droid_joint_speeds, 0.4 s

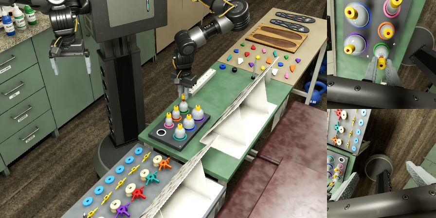R joints 140 54 -121 139 -76 27 -165, 364 -342 382, 0 0 -100, -42 -91 0, 110. L joints 86 15 -113 119 -71 -16 130, 387 120 109, 1 0 -100, -88 -48 -1, 20. Torso joints 810. Base. Camera 1532 -535 1125, -69 33 -64, 45 89 -2

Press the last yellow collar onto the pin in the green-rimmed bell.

[-0.01, 0.00, 0.00, 0.00, 0.00, -0.01, 0.00, 0.00, -0.10, -0.01, -0.08, -0.12, 0.10, -0.09, -0.12, 0.91, 0.004, 0.000, 0.000, 0.000]
